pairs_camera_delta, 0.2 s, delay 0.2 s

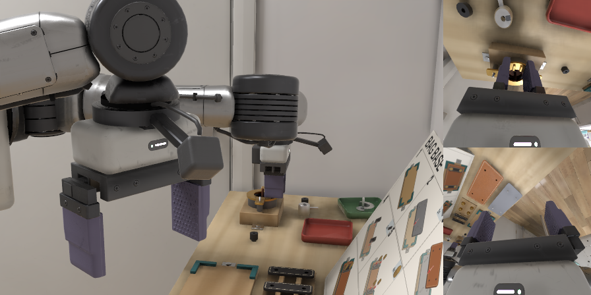R -68 76 517, 0 97 25, -73 17 -66, 94. L 112 88 1285, 0 97 25, -20 25 -95, 27. Base. Camera 473, 0 -97 -25

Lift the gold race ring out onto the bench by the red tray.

R: position x=+0 y=+0 z=+0 | L: position x=+0 y=+1 z=-1 rotation rx=+0.0 ry=-0.1 rz=-0.1 grip=-27 | base forward=+0 left=+0 turn_left=+0.0
